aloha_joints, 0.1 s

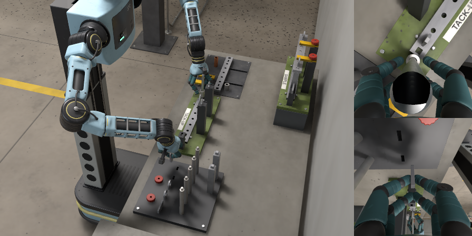R joints 24 67 -47 101 -91 64 19, 410 -278 81, 0 42 -91, -100 0 0, 0, tips 19 -8 129, 19 7 130, -19 5 130, -19 -4 130. L joints 66 60 -107 113 -124 42 -79, 402 175 45, 20 -28 -94, -82 -57 0, 33, tips 19 25 131, 19 -24 131, -19 -17 129, -19 18 129. Torso joints 808. Base. Camera 779 -1359 1319, -23 70 -68, 95 31 0
[1.156, 1.045, -1.872, 1.980, -2.156, 0.726, -1.383, 0.29, 0.019, 0.025, 0.131, 0.019, -0.024, 0.131, -0.019, -0.017, 0.129, -0.019, 0.018, 0.129, 0.423, 1.176, -0.821, 1.758, -1.589, 1.125, 0.332, 0.00, 0.019, -0.008, 0.129, 0.019, 0.007, 0.130, -0.019, 0.005, 0.130, -0.019, -0.004, 0.130, 0.808, 0.000, 0.000, 0.000]

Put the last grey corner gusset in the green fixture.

[1.167, 1.063, -1.870, 1.995, -2.141, 0.732, -1.397, 0.28, 0.018, 0.023, 0.131, 0.019, -0.024, 0.131, -0.019, -0.023, 0.131, -0.019, 0.023, 0.131, 0.426, 1.143, -0.859, 1.959, -1.721, 1.119, 0.581, 0.00, 0.019, 0.019, 0.111, 0.019, -0.032, 0.096, -0.019, -0.032, 0.096, -0.019, 0.033, 0.096, 0.808, 0.000, 0.000, 0.000]
